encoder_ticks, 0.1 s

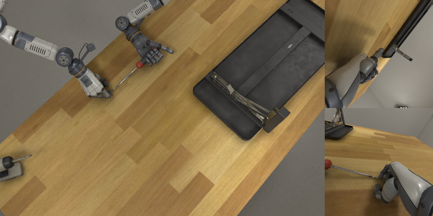R joints 66 24 -107 89 -156 26 -88, 441 78 1, -11 43 -90, 92 38 7, 9, tips 18 30 106, 18 65 108, 7 44 74, -10 40 66, -21 39 59. L joints 4 46 -66 112 126 101 94, 360 298 91, 79 44 44, -20 -48 85, 0, tips 66 -95 80, 22 -36 65, 5 -33 66, -12 -32 66, -28 -38 70. Torso joints 689. Camera 956 315 1205, -33 -2 -94, 4 100 -3
2799,2317,832,3062,268,2342,1046,9,18,30,106,18,65,108,7,44,74,-10,40,66,-21,39,59,2099,2568,1300,3323,3487,3198,3114,0,66,-95,80,22,-36,65,5,-33,66,-12,-32,66,-28,-38,70,689

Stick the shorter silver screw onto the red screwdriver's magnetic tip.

2792,2314,832,3051,264,2336,1045,9,18,29,106,18,64,108,7,44,74,-10,40,66,-21,39,59,2099,2569,1300,3324,3488,3198,3114,0,64,-96,80,22,-39,59,5,-37,59,-11,-33,62,-28,-38,69,690
